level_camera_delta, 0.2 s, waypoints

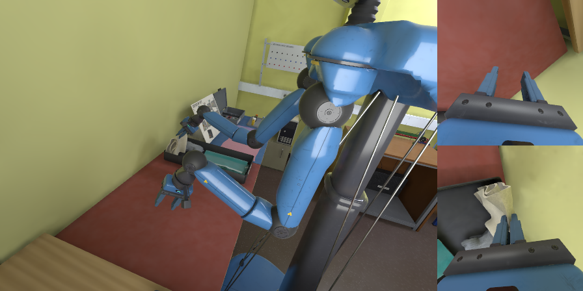R -158 560 1184, -58 79 19, -75 -61 26, 9. L -114 556 600, -40 91 14, -91 -37 -22, 50. Base. Camera 704, 6 45 89, 99 -14 0

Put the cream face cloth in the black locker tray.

R508525497499500498496 L501500500 B500500500
